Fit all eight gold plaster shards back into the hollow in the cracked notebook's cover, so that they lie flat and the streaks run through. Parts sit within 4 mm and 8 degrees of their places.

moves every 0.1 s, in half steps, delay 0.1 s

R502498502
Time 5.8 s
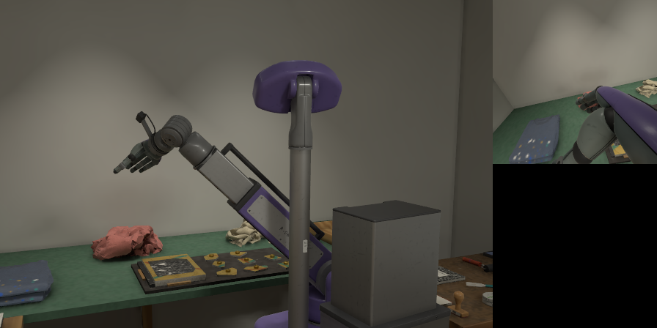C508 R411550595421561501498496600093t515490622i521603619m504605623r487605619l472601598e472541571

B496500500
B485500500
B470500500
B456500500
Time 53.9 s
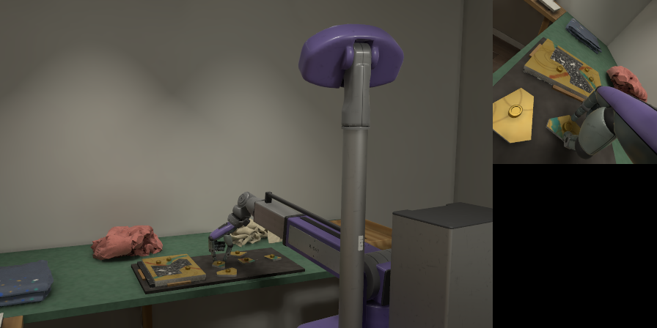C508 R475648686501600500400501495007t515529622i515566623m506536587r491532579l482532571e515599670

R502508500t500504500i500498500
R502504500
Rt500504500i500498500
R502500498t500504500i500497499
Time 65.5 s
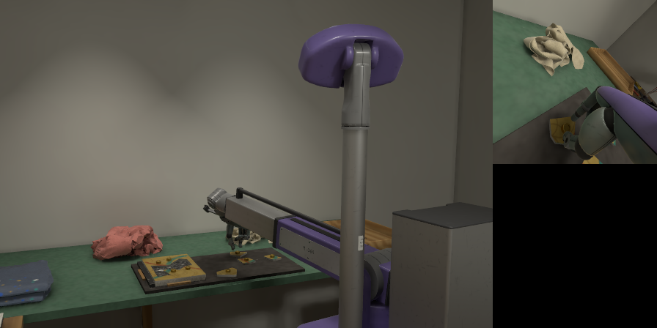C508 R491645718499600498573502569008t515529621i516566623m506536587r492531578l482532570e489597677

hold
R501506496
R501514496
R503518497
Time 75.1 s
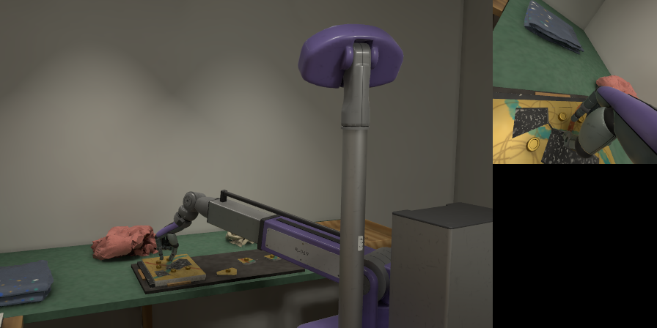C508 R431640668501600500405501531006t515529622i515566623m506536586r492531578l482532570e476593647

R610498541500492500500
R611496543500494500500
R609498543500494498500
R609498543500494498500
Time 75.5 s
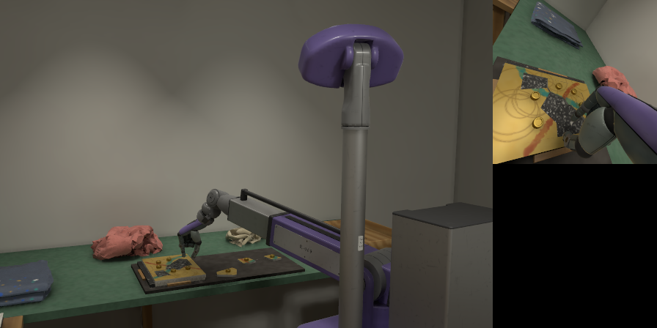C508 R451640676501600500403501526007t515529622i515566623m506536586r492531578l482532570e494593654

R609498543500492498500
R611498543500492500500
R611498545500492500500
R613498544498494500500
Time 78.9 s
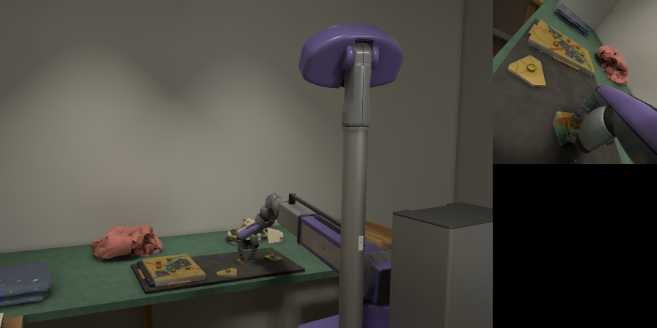C508 R501649696502600500401502511000t515538621i515565622m506534580r492530572l483531563e537601674

R502488498m500499496r500499496l501500496
R502476498t501507497i501494499m500499496r500499496
R500468500t500504499i500497500m500499496r500499496
R500474500t500502499m500500498r500501498l500501501
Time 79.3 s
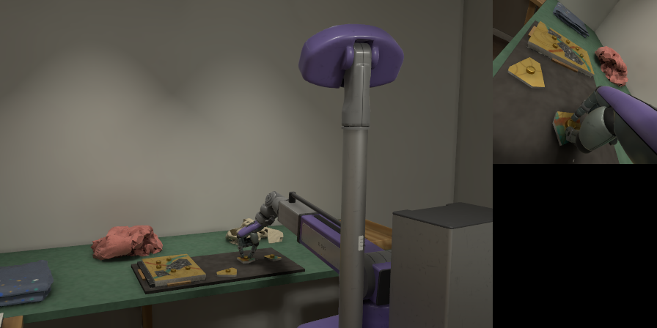C508 R501647696502600500401502511000t515538621i515566623m507533576r492529568l484530559e537599673

Rm500501501r499501500l500501503
Rr499501501l500501504
R502498498t501505499m500501503r499500501l500500504
hold
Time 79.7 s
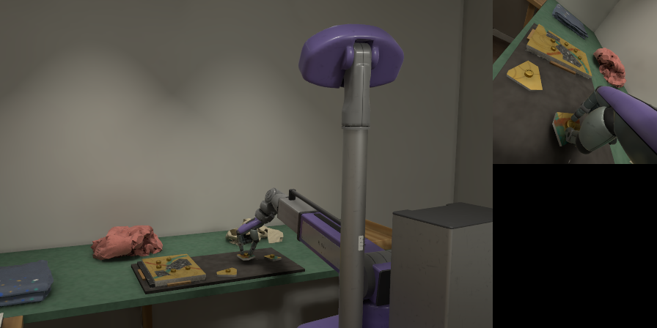C508 R501644696502600500401502511000t515537622i515565623m507533576r492530569l483531561e536597674

R500492498500506500500
R497480497500514500500
R491470494500524502500
R486466491500534502500
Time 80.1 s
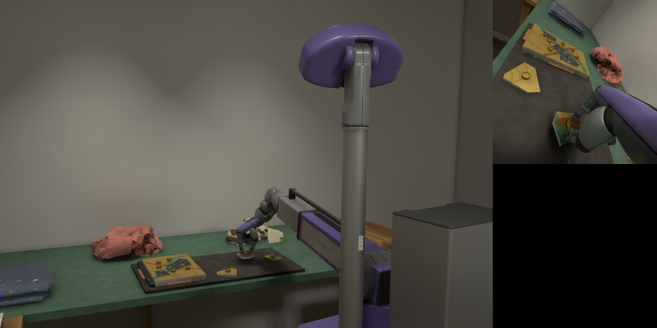C508 R500642696502600499402502519000t515537622i515565623m507534577r491529570l483531562e536595671

R478474489500540500500
R472486486502540500500
R465494484502540500500t500506498i501495499
R460496479502542502500t500507498i501494499m500500499r500500497l501500500
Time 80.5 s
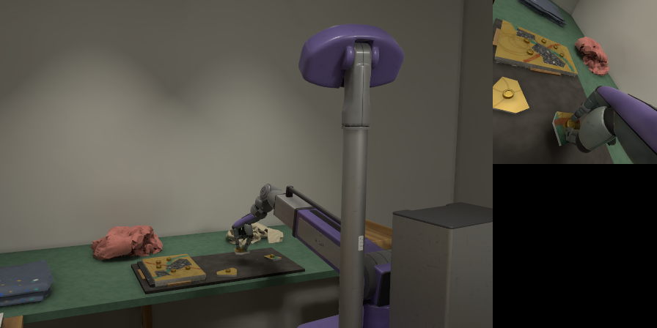C508 R495639694501600499410502544000t515537622i515566623m507534577r491529570l483531562e531592663

R458498478500542500500t500508497i501492499m500499497l501500499
R456498478502542500500i501491499m500499496r500500496l501500498
R456498478502540500500t501509496i501490498m500499496r500499496l501500497
R456496478502540502500m500499496r500500496
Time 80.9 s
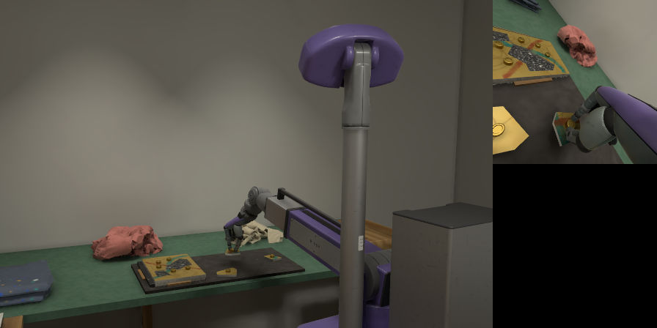C508 R487638690501600499424501565000t515538622i515565623m507533574r492529568l483531560e524592655

R456498478500540502500r500500496
R456498478500542500500m500500497l500500499
R456498478502542500500
R456498478502542500500
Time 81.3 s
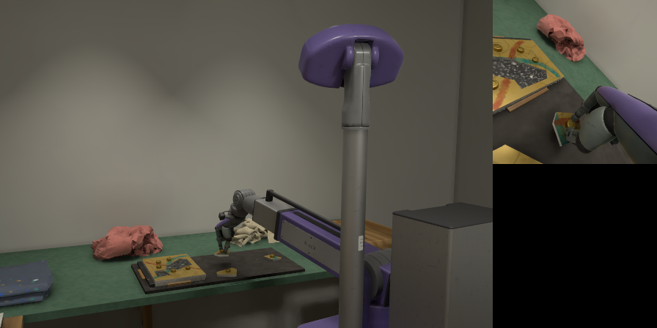C508 R477638686500600499447501585000t515538621i515565623m507533571r492529565l483531557e510592645

R456498478502540500500
R455498480500540500500
R457498480500542500500
R457498480500542500500
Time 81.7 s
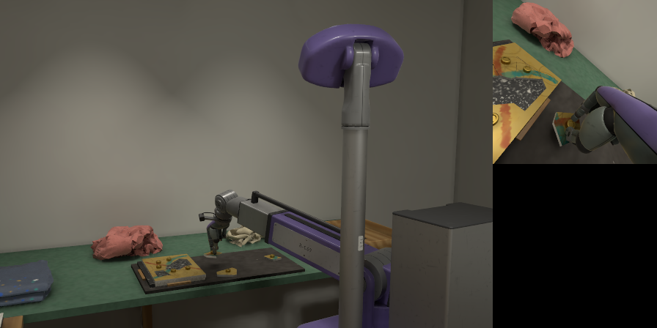C508 R469638682500600500469500595000t515538621i515565623m507533570r492529565l483531557e500592640

R456498478502542500500
R456496478502540500500
R456498478500540500500
R456498478500540500500
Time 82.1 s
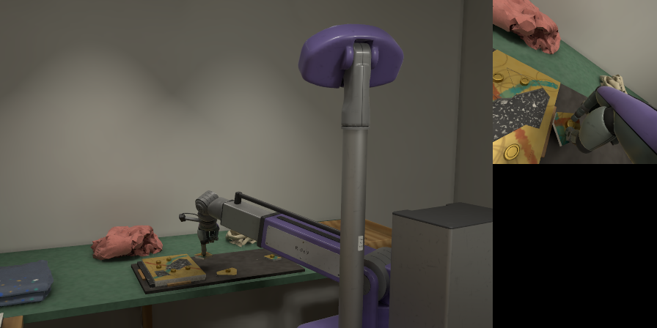C508 R460638678500600500496500600000t515538621i515565623m507533570r492529565l483531557e486592635

R455498480500542500500
R457498480500542500500
R457498480500540500500
R458498478500540500500
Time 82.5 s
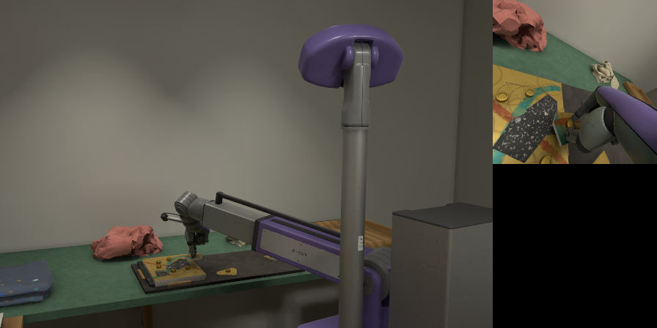C508 R451638674499600501527500596000t515538621i515565623m507533570r492529565l483531557e467592631

R456498478500540500500
R456498478500542500500
R459498481500542500500
R463496482500540500500
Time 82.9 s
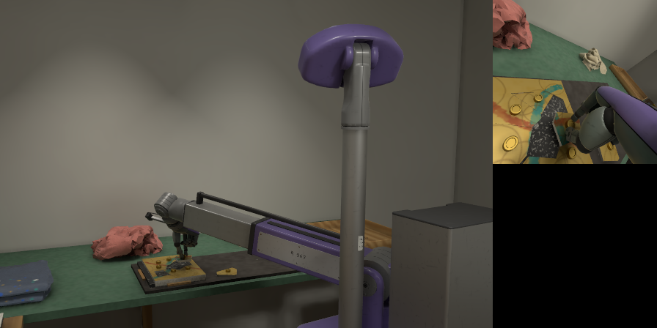C508 R442639670500600501552499585000t515538621i515565623m507533570r492529565l483531557e452592630

R470500485500540500500
R478506489500540500500
R485514493500536500500
R493520496500528500500
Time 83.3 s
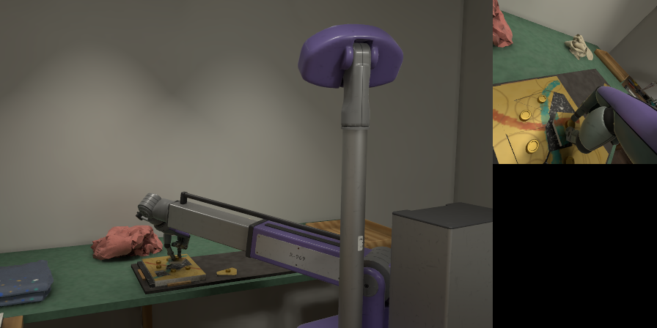C508 R437639668500600502571499571000t515538621i515565623m507533570r492529565l483531557e443592632

R498518498498518500500
R500510498t502506498i501494499r500500498
Rt501503499i500497499m500500503r500501500l501500503
Rm500500505r500501502l501500504
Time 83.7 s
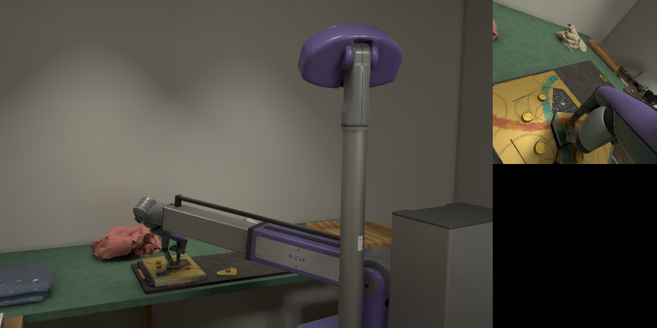C508 R436643667500600501578499563000t516537622i515565623m507533571r492529565l483531557e438595634

Rm500501506r500501503l501500505
Rr499500503l501501505
R504500501498498500500
R504502499498496500500
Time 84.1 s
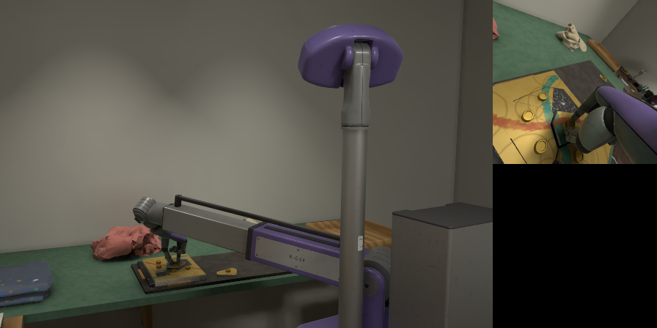C508 R436643667500600500578499563000t515537622i515566622m507534576r492530570l483531562e439595634

R502504498498496500500m500500502l500500502
R502506498
R502508500
R502508500
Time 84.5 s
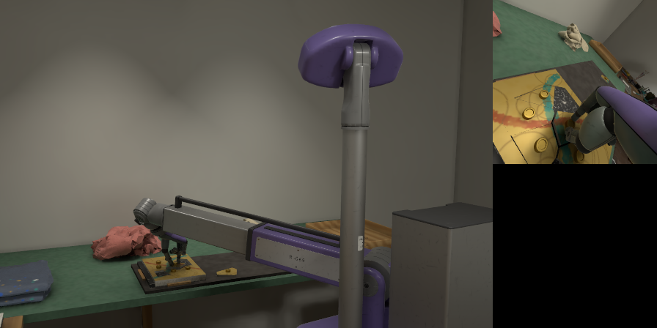C508 R436644667501600500577500564000t515537622i515566622m507533578r491530570l482531562e439596634

R500504498
R499502496
R499500496
hold
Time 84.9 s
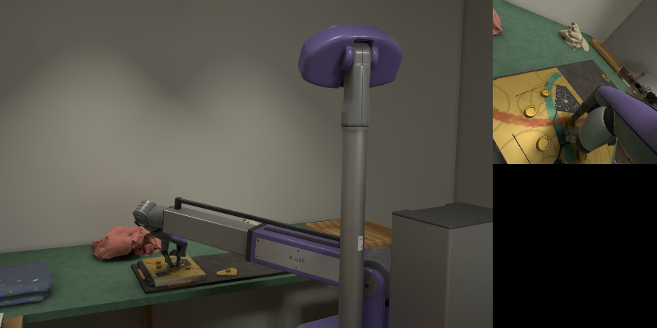C508 R436646667501600500577500564000t515537622i515566622m507533578r491530570l482531562e438598634

R500498498
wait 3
Rt500503499r500500499
R502500498t500501500i500499500r500500499l500500501
Rt500499500i500501500r500500499l500500499
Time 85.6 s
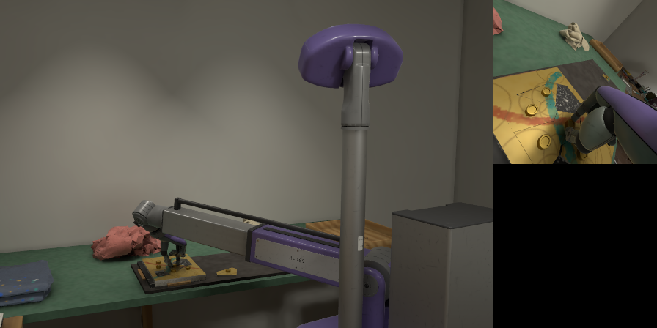C508 R435646667501600500577500564000t515537622i515566622m507533578r491530570l482531563e438598633

R502498498r499500500l501500500
Rt500498500i500501500r499500500l501500500
Rt500498500i500501500r500500501l500500501
Rt500498500r501500500
Ri500501500
Rr500500499
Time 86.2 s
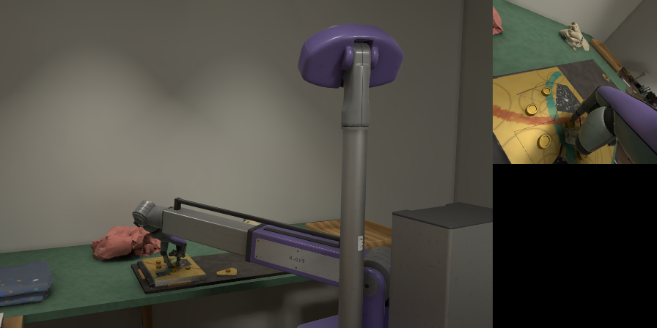C508 R435646666501600500577500564001t515535622i515568622m507534578r492530571l482531563e438598633

Ri500499500
Ri500498500
R504490501500496500500i500497500
R504480501500488500500
R512470503500480500500t500494500i500502500m499503509r500502507l500502508
R523468507500470500500t500495500
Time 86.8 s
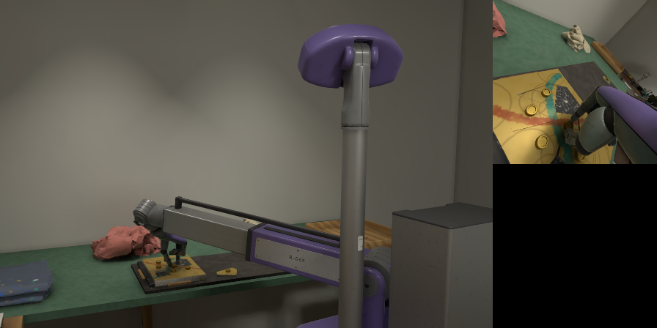C508 R436644667501600499573500568000t515535622i515565622m507534578r492530571l482531563e439597633

R543474518500466502500t500495500i500499500m500501503r500501503l501501503
R562486526500464502500i500499500m500501502r500500502l500501502
R581494532500464502500l500500502
R592498539502464500500i500499500l500501502
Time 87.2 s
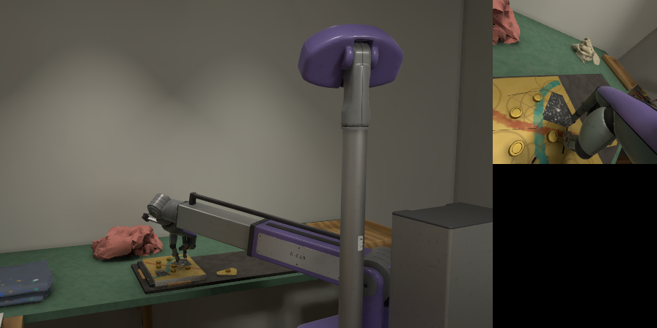C508 R444640670500600499557501582007t515529622i515566623m506536585r492531577l482532569e450593632

R601498543502464500500l500500502
R603498543500464500500
R605496544500464500500i500501500
R603496543500464500500
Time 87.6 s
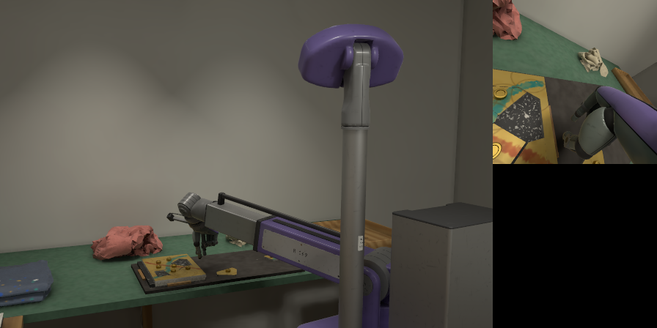C508 R463640678501600499535501594007t515529622i516565623m506536586r492531578l481532571e473593635

R603498543500464500500
R601498543500464502500i500499500
R601498543502464502500
R603498543502464500500
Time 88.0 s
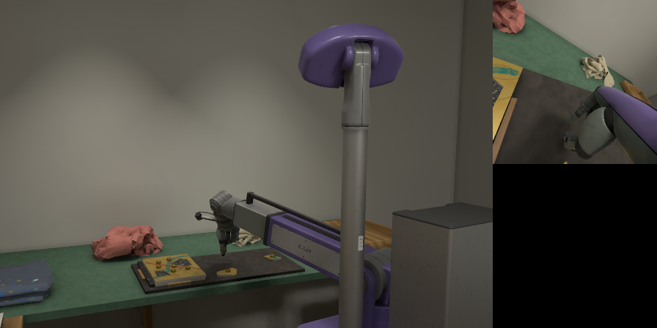C508 R484640688500600499508501600007t515529622i516566623m506536587r492531578l481532571e502594642

R603498543500466500500i500501500
R603498545500466500500
R603498545500464500500
R603498543500464500500
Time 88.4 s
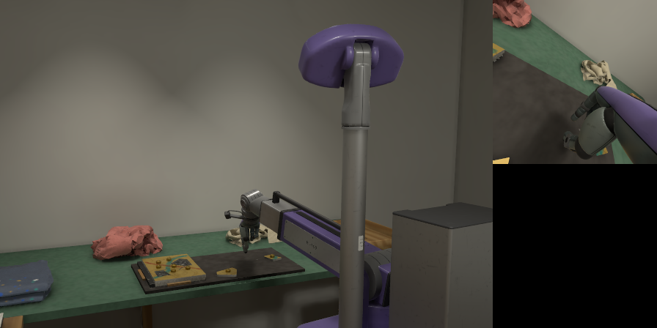C508 R501640695500600499488501599007t515529622i516566623m506536587r492531578l481532571e519594647

R598498540500464500500i500499500
R588498538500464500500
R571504530500464500500
R554512522500464500500i500501500
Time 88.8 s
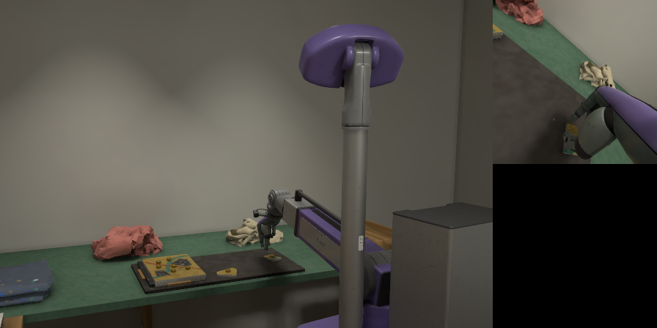C508 R519640703501600499464502593007t515529622i516566623m506536587r492531578l481532571e539594655

R538520515500468500500
R523526509500476500500
R511522505500486500500i500499500
hold
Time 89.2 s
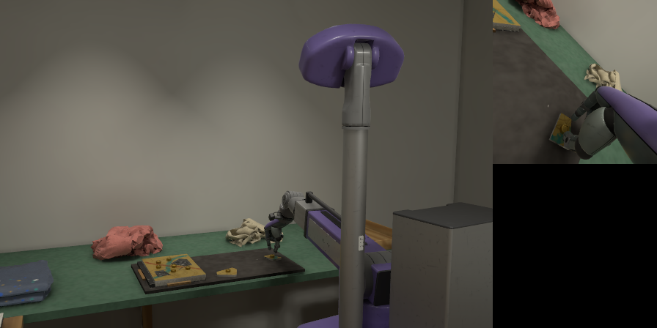C508 R526645706501600499446502584008t515529622i516566623m506536587r492531578l481532571e550598662

hold
R500498498i499500500
hold
Ri500501500
hold
R500500498
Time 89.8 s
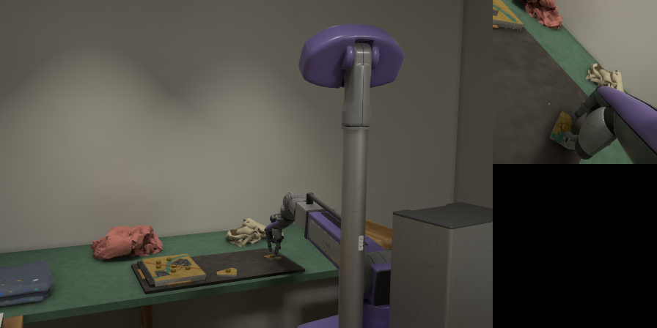C508 R526645706501600499445502584007t515529622i515566623m506536587r492531578l481532571e551598662

hold
hold
hold
R500508500500498500500
R500516500
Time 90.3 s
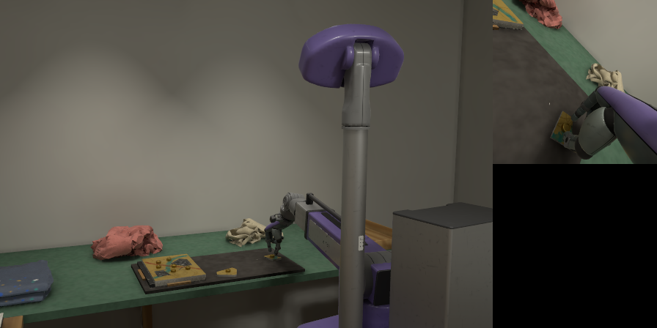C508 R526646706501600499445502584007t515529622i515566623m506536587r492531578l481532571e551598662

R500518500
R500514500t500501500i500502500
R500510498t500504500i500499500
hold
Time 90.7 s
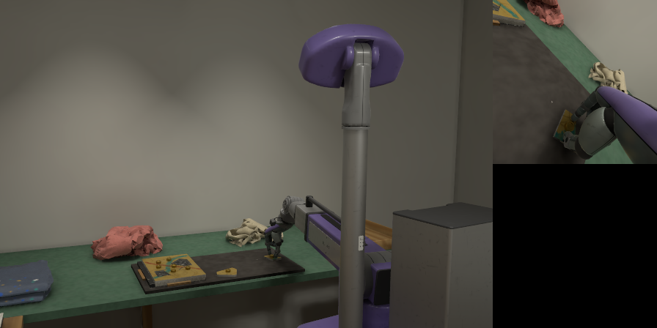C508 R525649706501600499445502583007t515530622i516567623m506536587r492531578l481532571e550601662

R502502498t500504500
Rt500504501i500498500
Ri500498500
Rt500504500i500498500
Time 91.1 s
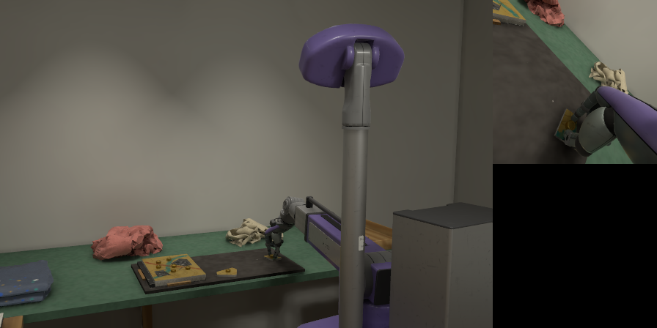C508 R526649706501600499445502583003t515533622i515565623m506536587r492531578l481532571e550601662

Rt500505499i501496499
Rt500506499i500501500
hold
Ri499504501
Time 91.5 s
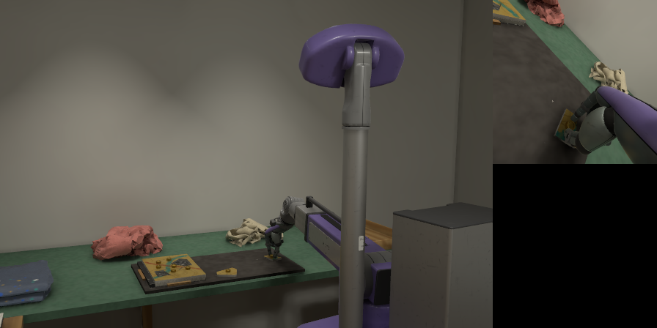C508 R526649706501600498445502583001t515535622i516566623m506536587r492531578l481532571e550601662

Rt500504498i500499500r500500499l501500499
Rt501508497i501494499m500498496r500499496l501500497
Rt500509496i501491498l502499496
R500500500t501509497i501492499m500498496r500499496
R500496500m500498496r500499496l502500496
R500488500m500498496r500499496l502500496
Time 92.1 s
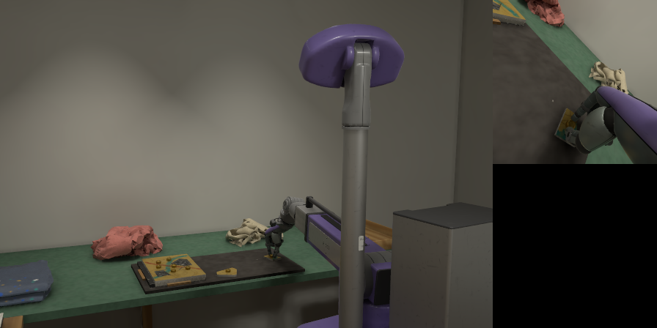C508 R526649706501600498445502583000t515537621i515565622m506535583r492530575l482531567e550601662

R502476500t500509497i501491498m500499496r500499496
R502468500t501510497m501499496r500499496l501499496
R502476498m501499496r500499496l500499496
Rm500499496r500499496
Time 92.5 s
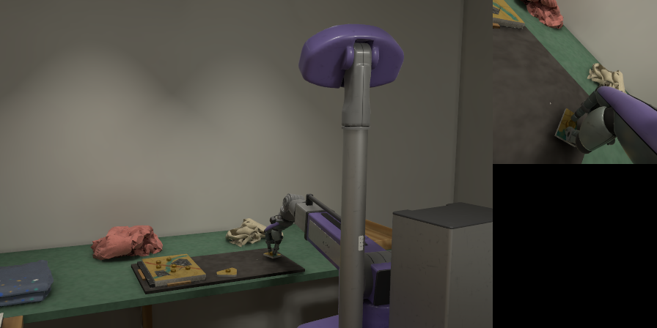C508 R526645706501600499445502583000t515538622i515565622m507533578r492529571l484531562e550597662

Rm500499496r500499496l500500497
R500498500m500499496r500500496
hold
R497492497t501509497m500500497r500500497l501501499
R491480494500502502500
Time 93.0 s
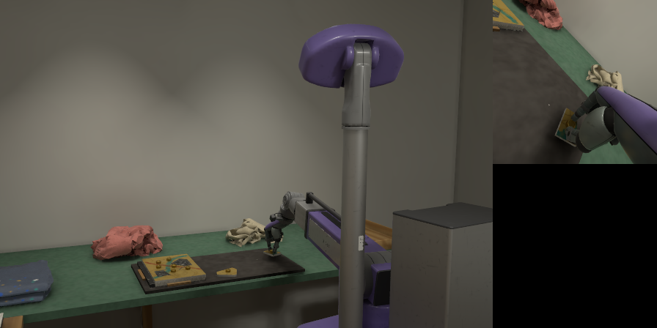C508 R525644706501600499445502583000t515538622i515565622m507532573r492528566l483530558e550597662

R479470485500504502500
R464468478500508500500m500501498r500501498
R448476468500508500500
R433484461500508500500
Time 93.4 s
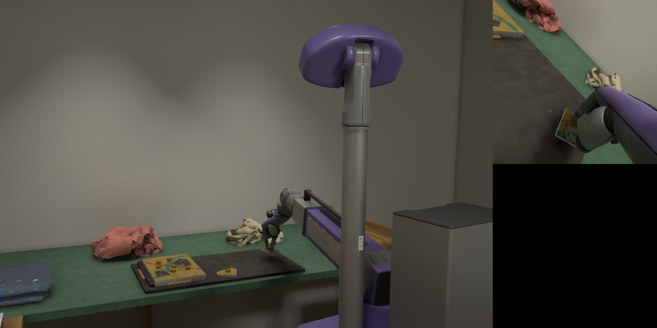C508 R520640703501600499448502585000t515538622i515565622m507533571r492528565l483531557e544593658

R421494452500506500500
R408498445500506500500
R399500439500508502500
R395498438500508502500
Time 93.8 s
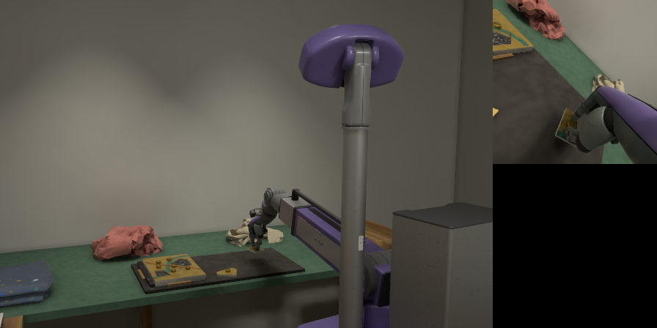C508 R504638694501600499452502588000t515538622i515565622m507533570r493529564l483531557e530592649

R397498438500508502500
R398498441500506500500
R398498441498506500500
R397498438498506502500
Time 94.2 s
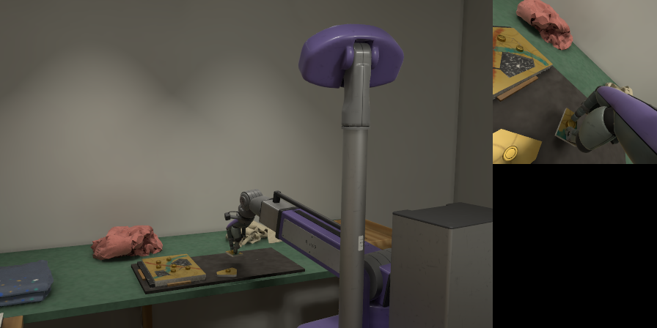C508 R487638684501600499456502590000t515538622i515565622m507533570r493529564l483531557e517592641

R397498438500508502500
R397498438500508502500
R397496438500508500500
R397496440500506502500
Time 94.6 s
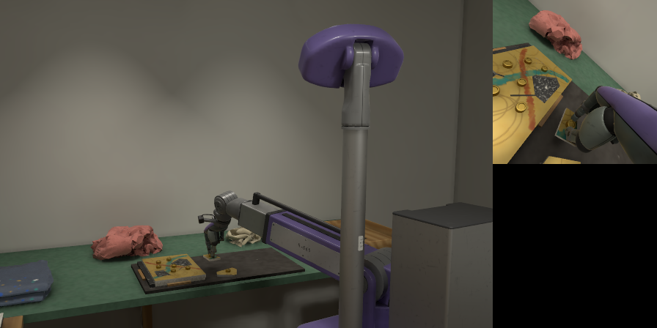C508 R466638672500600498461502592000t515538622i515565622m507533570r493529564l483531557e498592632

R398498441500506502500
R397498440500506502500
R402498441500508500500
R413496448500508502500
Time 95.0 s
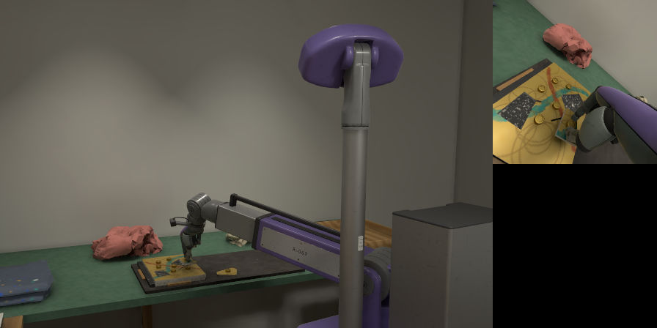C508 R443638659500600498465502594000t515538622i515565622m507533570r493529564l483531557e475592620

R429500458500508502500
R448506468498506502500
R464514478498506502500
R480520487
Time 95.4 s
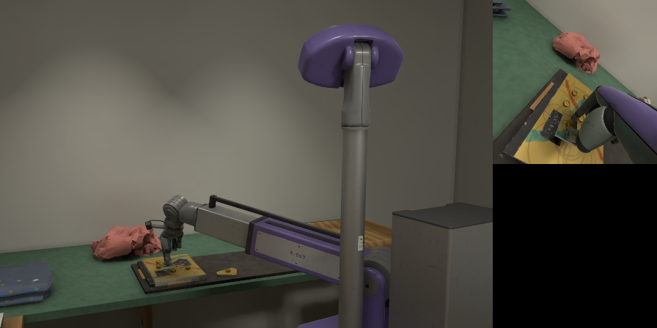C508 R430639651500600497470502595000t515538622i515565622m507533570r493529564l483531557e463593615

R492520492500504500500
hold
hold
hold
